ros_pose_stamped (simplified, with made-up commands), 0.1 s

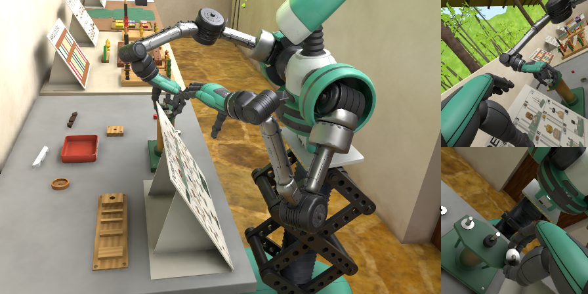R 475 -61 1012, -1 1 -100, -99 -15 1, 28, tips 15 24 125, 24 67 125, 5 67 125, -10 43 56, -22 42 51. L 410 207 1118, 31 -52 -80, -41 68 -60, 96, tips 15 12 123, 21 -106 124, 4 -106 125, -13 -107 122, -28 -104 102. Base. Camera 584 1170 1536, -20 -86 -46, -98 19 7
right_pose: {position: {x: 0.4746, y: -0.0610, z: 1.0117}, orientation: {x: 0.758, y: -0.652, z: -0.005, w: 0.000}}
right_gripper: {position: 0.0283}
right_thumb: {thumb_x: 0.0145, thumb_y: 0.0236, thumb_z: 0.1246}
right_index: {index_x: 0.0238, index_y: 0.0666, index_z: 0.1252}
right_middle: {middle_x: 0.0054, middle_y: 0.0673, middle_z: 0.1247}
right_ring: {ring_x: -0.0102, ring_y: 0.0431, ring_z: 0.0560}
right_little: {little_x: -0.0221, little_y: 0.0421, little_z: 0.0507}
left_pose: {position: {x: 0.4100, y: 0.2070, z: 1.1176}, orientation: {x: -0.252, y: 0.914, z: -0.306, w: 0.084}}
left_gripper: {position: 0.0960}
left_thumb: {thumb_x: 0.0151, thumb_y: 0.0120, thumb_z: 0.1231}
left_index: {index_x: 0.0211, index_y: -0.1057, index_z: 0.1242}
left_middle: {middle_x: 0.0040, middle_y: -0.1062, middle_z: 0.1253}
left_ring: {ring_x: -0.0125, ring_y: -0.1069, ring_z: 0.1215}
left_little: {little_x: -0.0281, little_y: -0.1044, little_z: 0.1022}
base: {forward: 0.0000, left: 0.0000, turn_left: 0.000}

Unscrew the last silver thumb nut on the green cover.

right_pose: {position: {x: 0.4739, y: -0.0621, z: 1.0113}, orientation: {x: 0.573, y: -0.819, z: -0.006, w: -0.001}}
right_gripper: {position: 0.0329}
right_thumb: {thumb_x: 0.0157, thumb_y: 0.0212, thumb_z: 0.1246}
right_index: {index_x: 0.0238, index_y: 0.0706, index_z: 0.1252}
right_middle: {middle_x: 0.0055, middle_y: 0.0714, middle_z: 0.1247}
right_ring: {ring_x: -0.0103, ring_y: 0.0427, ring_z: 0.0569}
right_little: {little_x: -0.0216, little_y: 0.0419, little_z: 0.0510}
left_pose: {position: {x: 0.4100, y: 0.2060, z: 1.1178}, orientation: {x: -0.252, y: 0.914, z: -0.306, w: 0.084}}
base: {forward: 0.0001, left: 0.0000, turn_left: 0.000}
